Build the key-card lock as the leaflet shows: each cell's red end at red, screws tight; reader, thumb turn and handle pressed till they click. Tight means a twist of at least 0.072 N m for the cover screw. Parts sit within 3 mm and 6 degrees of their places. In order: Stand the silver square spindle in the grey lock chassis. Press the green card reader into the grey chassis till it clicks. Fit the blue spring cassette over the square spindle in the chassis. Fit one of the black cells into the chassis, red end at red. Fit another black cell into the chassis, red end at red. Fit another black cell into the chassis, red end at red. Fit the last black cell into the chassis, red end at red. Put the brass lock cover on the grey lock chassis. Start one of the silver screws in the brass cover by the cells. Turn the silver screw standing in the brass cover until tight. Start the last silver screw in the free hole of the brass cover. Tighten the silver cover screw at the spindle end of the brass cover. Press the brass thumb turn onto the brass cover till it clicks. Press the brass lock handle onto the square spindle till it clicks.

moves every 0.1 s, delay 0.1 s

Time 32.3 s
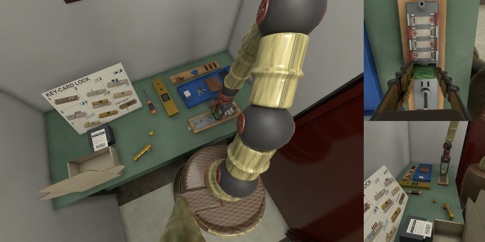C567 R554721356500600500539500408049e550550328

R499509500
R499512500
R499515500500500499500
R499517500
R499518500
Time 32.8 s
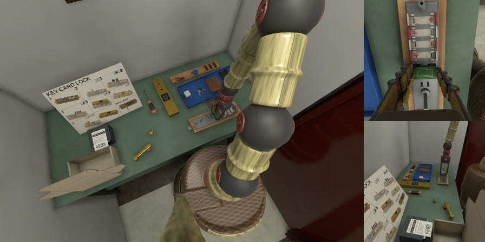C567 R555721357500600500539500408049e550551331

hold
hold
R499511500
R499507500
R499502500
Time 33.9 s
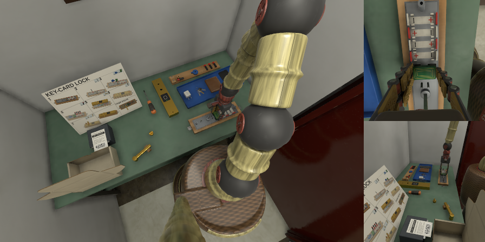C567 R554721355500600500539500408049e549551329

hold
hold
hold
hold
R499499499
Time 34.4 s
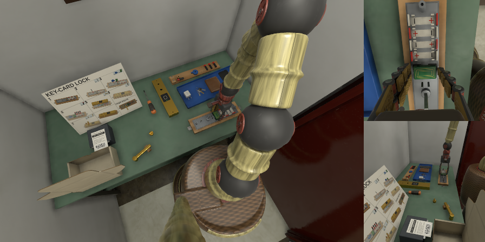C567 R554721356500600500539500408060e549550328

R499496499
R499489499
R498480499
R498472499
R499468499
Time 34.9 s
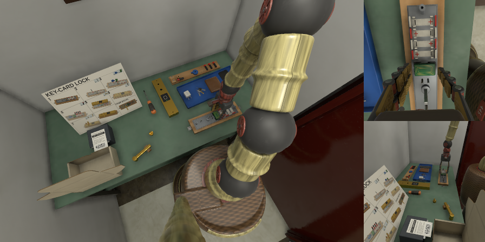C567 R554717355500600500539500408060e549547324

R499470499
R499478499
R499487500
hold
hold
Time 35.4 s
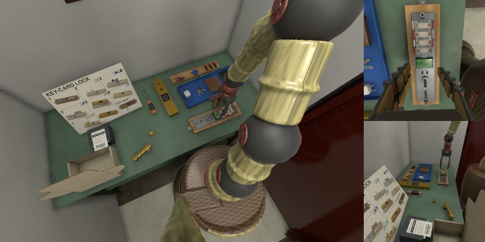C567 R554704356500600500539500408060e547539313

hold
hold
R499494500500500500496
R498488501
R496480508502501500500
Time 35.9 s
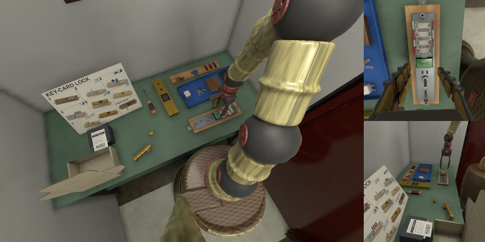C567 R554702356500600500539500408060e547539312

R493476516505502500500
R489481532510502499500
R485493544513502499500
R483504550514503500500
R483510552514503501500
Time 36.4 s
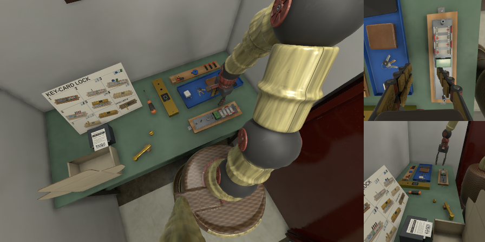C567 R550695371501599515536513408056e544535308

R482510552512503502500
R481507551509503502500
R481505551507503502500
R481504551506503502500
R481502551504503502500
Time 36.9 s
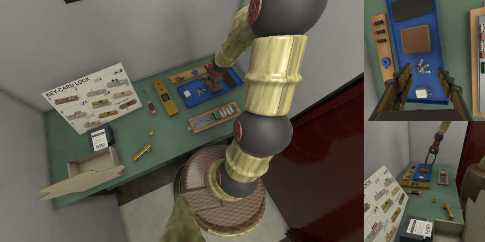C567 R542699398500595531530529409056e541543320

R481501550503503502500
R480500550501503502500
R481499549498503502500
R481498548492503501500
R482499546487503501500
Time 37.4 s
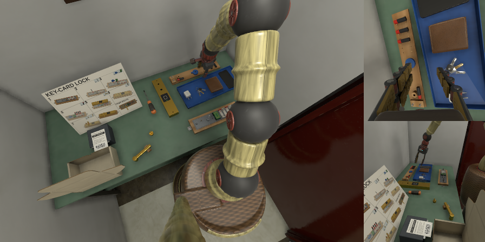C567 R533700425499595530524529408056e537553333

R485503541485502500500
R488508534485502500500
R490514525488502499500
R492519517491501499500
R495520509495501500500
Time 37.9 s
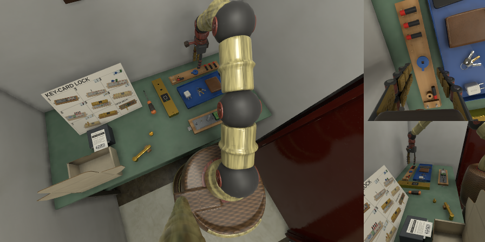C567 R527704442500600506520506402056e533574351

R497517504497501500500
R499511501
R499507500
hold
hold
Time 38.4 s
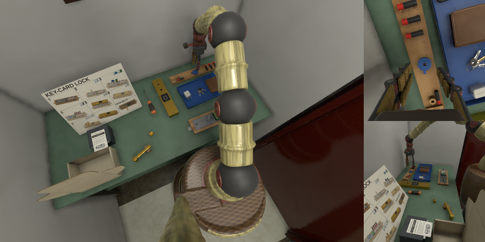C567 R526712445500600499519499402056e532584357

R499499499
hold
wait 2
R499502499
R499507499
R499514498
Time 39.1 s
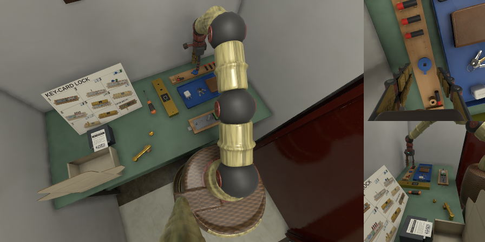C567 R526713445500600500519500402056e532585358

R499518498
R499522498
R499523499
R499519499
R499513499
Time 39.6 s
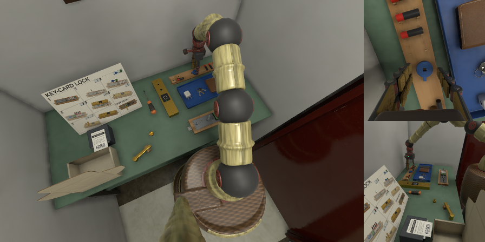C567 R526724445500600500519500402056e532591360

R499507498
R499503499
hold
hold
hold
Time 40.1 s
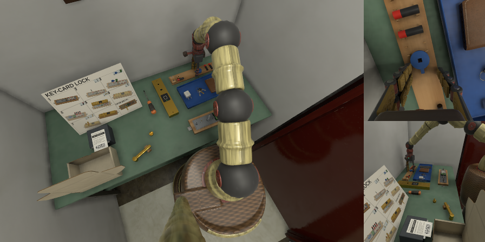C567 R526727445500600500519500402056e532594361

hold
hold
R500499498
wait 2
R499495498
R499492498
R501489500500496500500
R503489501500491500500
R505491503500486500500
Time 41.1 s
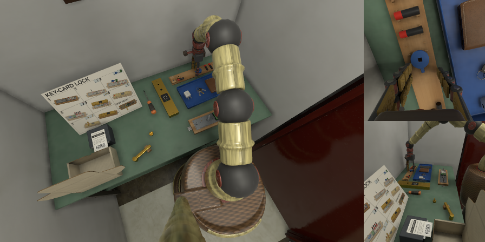C567 R526725445500600500521500402056e532592361

R507495503500483500500
R508498503500482500500
R507500503500481500500
R507501503501482499500
R506503503501484499500
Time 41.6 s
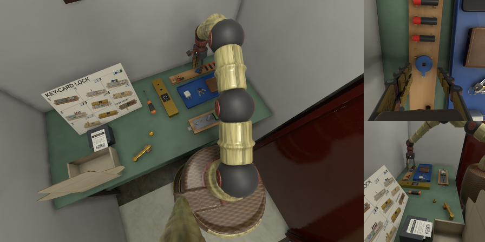C567 R530723447500600499549500413056e534592361

R503506501500490500500
R501509500
R499508499
R499504499
hold
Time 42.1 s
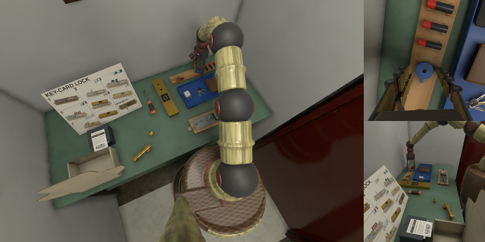C567 R532727448500600499562500422056e535596362

hold
R499499499501500500460
R499499499500500500460
R499499499500500500460
hold
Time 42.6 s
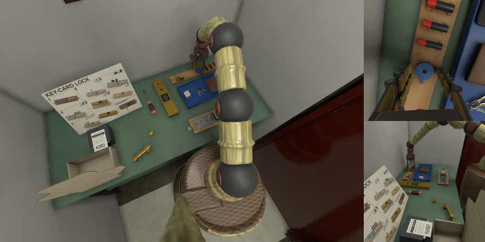C567 R532727448500600500562500422056e535596362

R499499498500500500460
R499499498500500500460
R499499499500500500490
R500499499500500500490
R500499499500500500490
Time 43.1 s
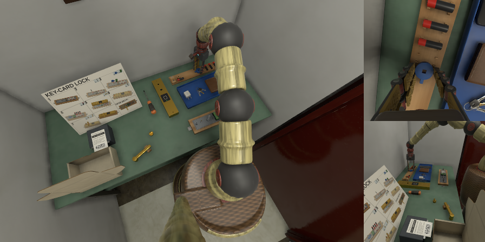C567 R532727448500600500562500422040e535596362

hold
R499498499
R499494499
R499488499
R499475498
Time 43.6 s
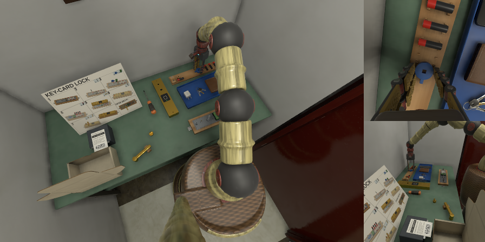C567 R532726448500600500562500422040e535596362

R499464498
R499463499
R499472498
R499486499
hold
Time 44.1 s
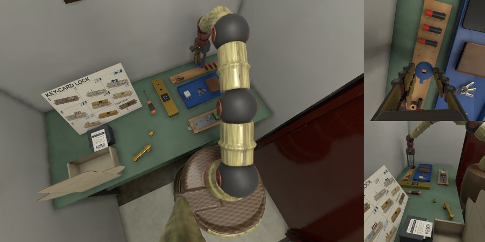C567 R532712448500600500562500422040e535586359

R499499499
hold
hold
hold
R500495499501498500500
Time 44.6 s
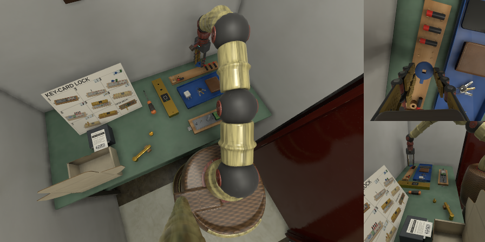C567 R532711448500600500562500422040e535586358

R500491499501496500500
R500485496502492500500
R499481493503488499500
R500479487505485499500
R501481482507483499500
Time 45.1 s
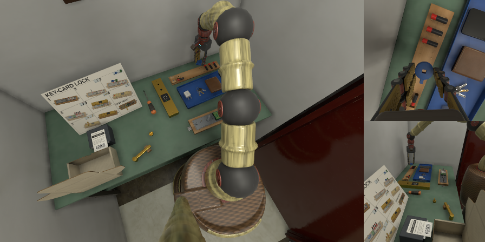C567 R532705446500600504572502431040e535580355

R502486479508482499500
R502491477508483499500
R502496477508483498500
R502498477508483497500
R502499478508483496500
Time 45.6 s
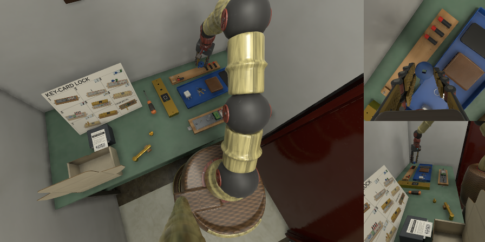C567 R533700436499598518590509458040e536564344

R502500478508483496500
R502501478507483496500
R502501478506482495500
R502501477505482494500
R502500477504482494500
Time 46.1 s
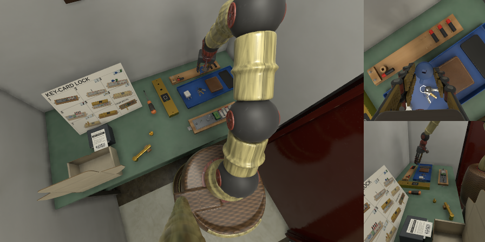C567 R534701425499595531599505490040e537556335

R502500477503482494500
R501500478502482494500
R501500478500482493500
R501499478500482493500
R501498478500482493500
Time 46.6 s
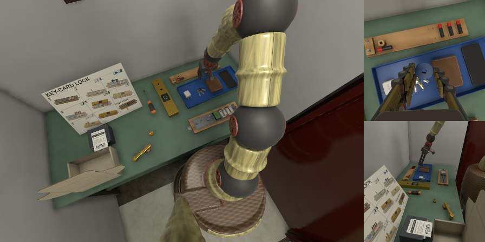C567 R536701414498594534597493523040e538551329

R501499477499482493500
R501498478499482493500
R501499478499482493500
R501498479498482493500
R501498478498482494500
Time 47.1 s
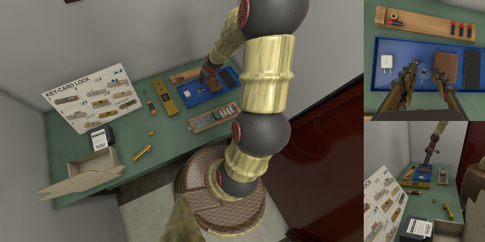C567 R537701403499595532582483554040e538547324

R501498479498482494500
R501499477498482494500
R500498478498482494500
R501497478498482494500
R501497479498481494500e503492493
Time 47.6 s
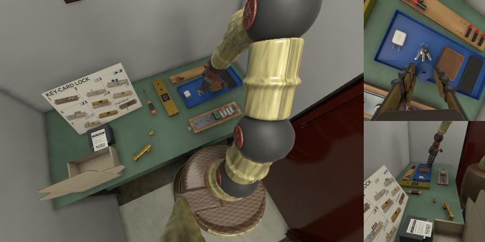C567 R538700392499596528558478578040e539544319

R501497478498481494500
R500497478498482494500
R500497477498482494500
R501495478497481495500
R501495477496481495500
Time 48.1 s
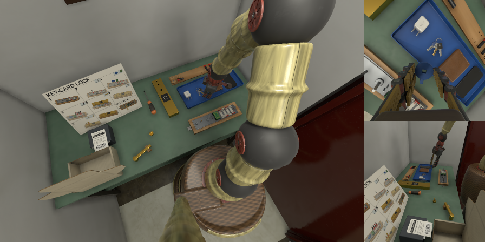C567 R539700381499597525525476594040e539541313

R501495478495482496500
R500496478495482496500
R501495478494482496500
R501495477494482496500
R501496477493482497500
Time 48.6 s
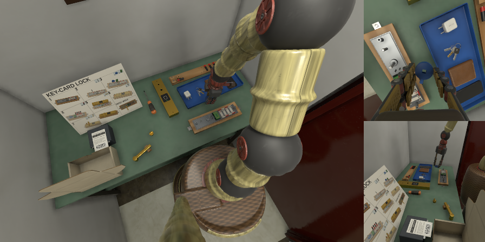C567 R540697369500599516491484598040e540538308

R501497476493482498500
R501498475493482498500
R501501475493482498500
R501505477494483499500
R501510480496484499500
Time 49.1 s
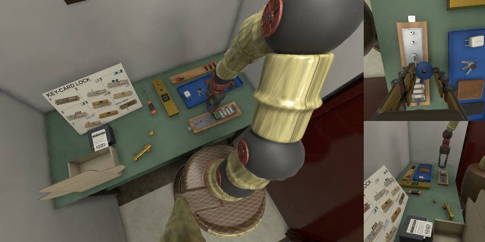C567 R541697357500600503459497591040e540536304

R501513485497486499500
R500515490498487499500
R499514495499490500500
R499512497500492500500
R499508499501495500500
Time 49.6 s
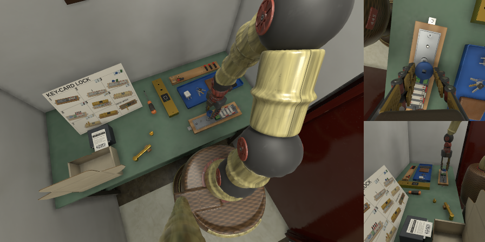C567 R541704351500600499439501579040e540538308

R499505500500497500500
hold
R499500500
hold
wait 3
R498500501
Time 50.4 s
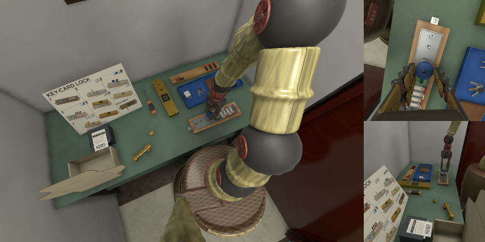C567 R541706351500600499436500577040e540540311

hold
hold
hold
R499501499
R498502499501501500500
R498504499501502500500
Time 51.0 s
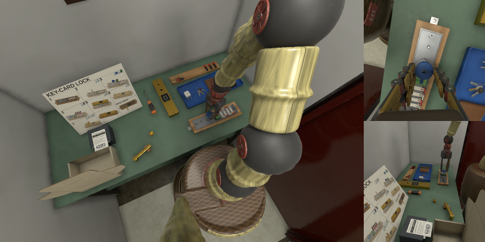C567 R541706351500600500436500577040e540540311

R498506499
R498507499
R498507500
R499505500
R499503499
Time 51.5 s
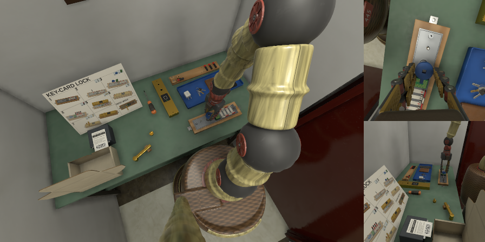C567 R541710351500600500438500578040e540542314

R499501499
hold
hold
R499503500
R499508500
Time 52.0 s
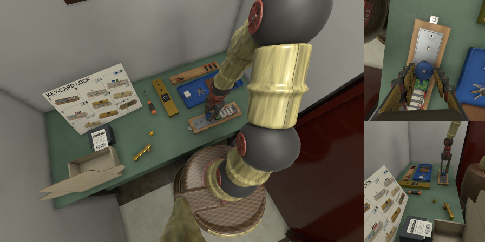C567 R541711351500600500438500578040e540543315

R499514500
R499517501
R499517500
R499514500
R499510499
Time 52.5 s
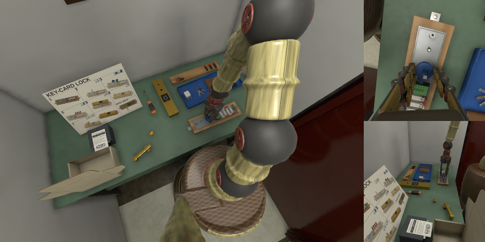C567 R541719350500600500438500578040e540548321

R499506500
R499502500
hold
hold
R499502500500500500512
hold
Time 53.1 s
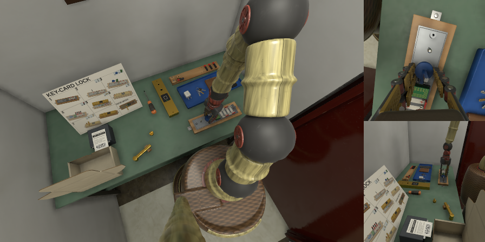C567 R541720351500600500438500578040e540550324

hold
hold
hold
hold
R498497499
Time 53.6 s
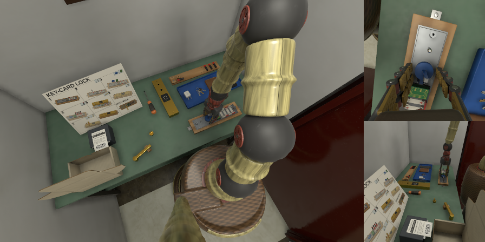C567 R541721351500600500438500578052e540551324

R498495499
R499490499
R499482499
R499474500
R499469499
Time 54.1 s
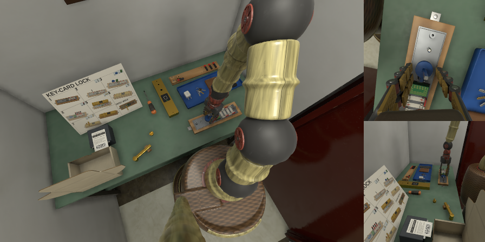C567 R541717350500600500438500578052e540547320

R499471499
R499479499
R499489500
R499496500
hold
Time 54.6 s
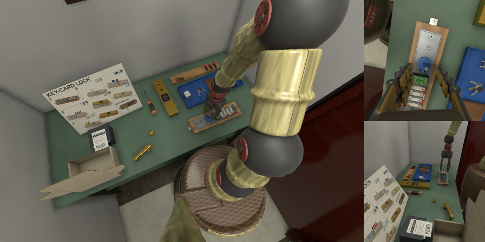C567 R541705351500600500438500578052e540539310

hold
hold
R498494500500502499504
R497488502500505500500
R495480507501509500500
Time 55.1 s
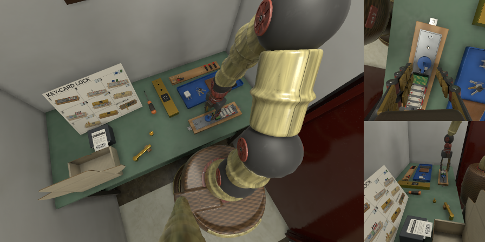C567 R541705350500600500438500578052e540539308

R492476514503512500500
R487481522506515501500
R483491529509516502500
R482500532510517503500
R483505531509517503500
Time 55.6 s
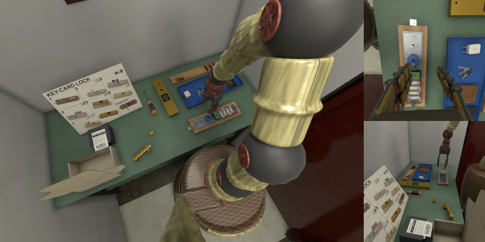C567 R536695360500600509458492590056e538535303

R484507530508517504500
R483508530508518505500
R482507530506518506500
R482506529504518506500
R482504530503519506500
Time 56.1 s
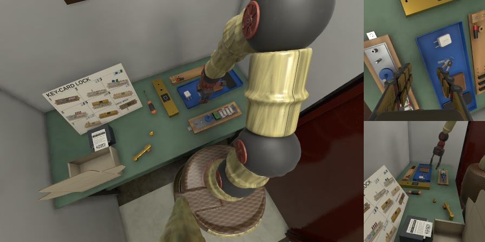C567 R528699376497597522489477597056e535540310

R482503530503519506500
R482502529502518506500
R482501528502518506500
R482501528503519507500
R482501528503519507500
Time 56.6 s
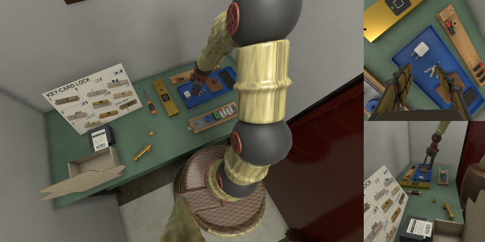C567 R520701391495596528525474593056e531545318

R482500529502518507500
R482499529501518507500
R482498529500518507500
R482497529497518506500
R482497528493517505500
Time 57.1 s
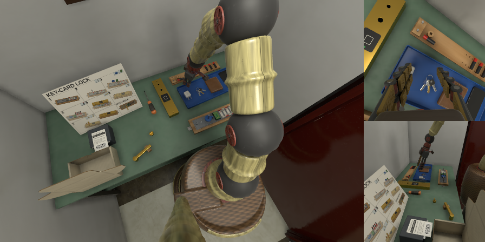C567 R512701407494595532558477579056e527550325

R482497527491516503500
R484499525489515502500
R485501525488515501500
R486504524488514500500
R486508521489513499500
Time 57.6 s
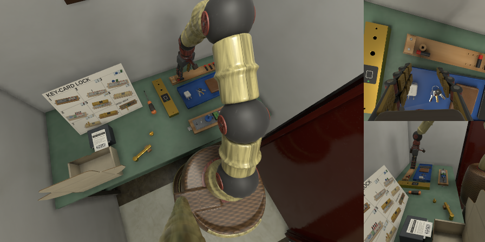C567 R504701422496599516579493560056e523560337

R489513516492512498500
R492517511494510499500
R495518506496508499500
R497516503497507499500
R498511501499505500500
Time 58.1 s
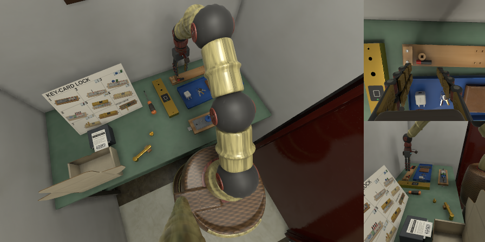C567 R500709430500600501590500544056e518574348

R499507499500503500500
R500503499
hold
hold
hold
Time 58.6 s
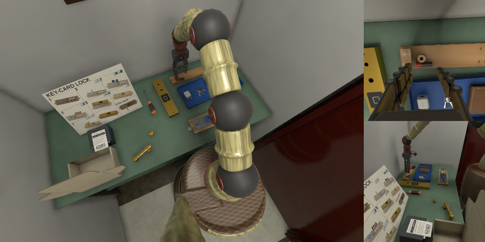C567 R499712430500600500592500539056e518578350

hold
hold
R499498498
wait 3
R499506499
R500514499500501500500
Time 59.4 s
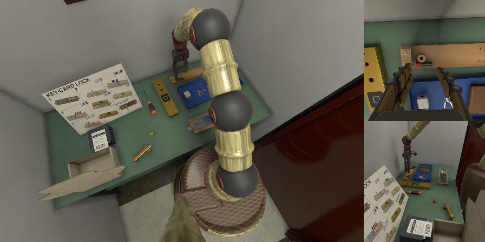C567 R499712430500600500592500539056e518577350

R500524499
R500528500
R499526498
R499518499
R500510499
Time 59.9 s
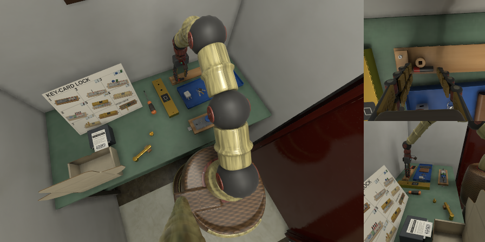C567 R499724430500600499592500538056e517585353

R502505500
R502502500
R501501500
hold
R500500499
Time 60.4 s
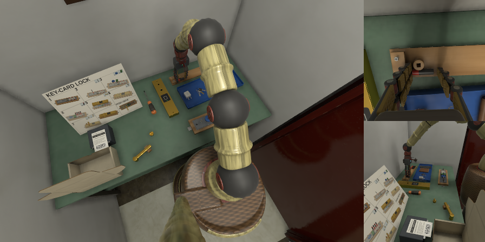C567 R500727430500600500592500538056e517587355

hold
hold
hold
R499499499500500500489
hold
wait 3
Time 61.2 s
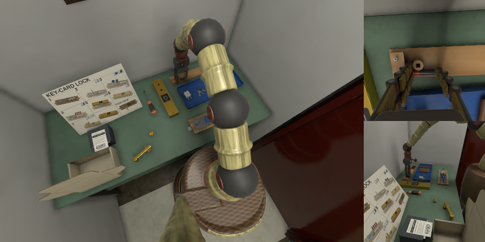C567 R500727430500600500592500538050e517587355

hold
R499498499
R499495499
R499489499
R500475499
